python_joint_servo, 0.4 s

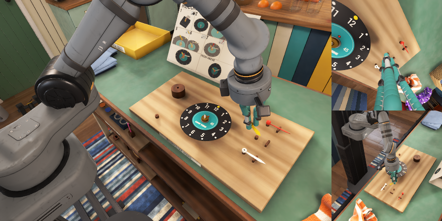R joints -16 55 43 95 -4 35 -145, 579 -241 956, 19 -10 -98, 98 7 18, 12. Torso joints 829. Base. Camera 152 -400 1452, 41 58 -70, 72 -68 -14
arm.servo_j([-0.279, 0.963, 0.742, 1.662, -0.078, 0.614, -2.534])
arm.gripper.move(0.012)
torso.move(0.829)
base.move(0.000, 0.000, 0.000)

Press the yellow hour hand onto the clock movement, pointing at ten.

arm.servo_j([-0.527, 1.233, 0.587, 1.907, 0.143, 0.342, -1.777])
arm.gripper.move(0.000)
